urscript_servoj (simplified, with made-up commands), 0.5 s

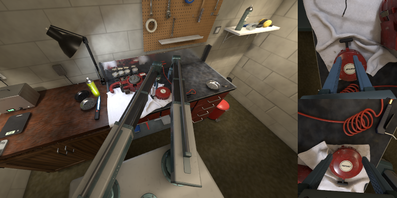R joints 26 179 179 0 -90 -128, 733 -506 165, 0 1 -100, -98 -20 0, 80. L joints -37 198 213 0 -89 -48, 700 -321 165, 1 0 -100, 100 9 1, 30. Torso joints 815. Camera 35 -27 861, 60 -20 -77, -32 -95 0
right: servoj([0.4584, 0.179, 0.179, 0.0048, -1.5700, -2.2279])
right: rq_move(1)
left: servoj([-0.6496, 0.198, 0.213, -0.0068, -1.5621, -0.8308])
left: rq_move(159)
set_torso([0.815])

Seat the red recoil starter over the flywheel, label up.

set_torso([0.757])
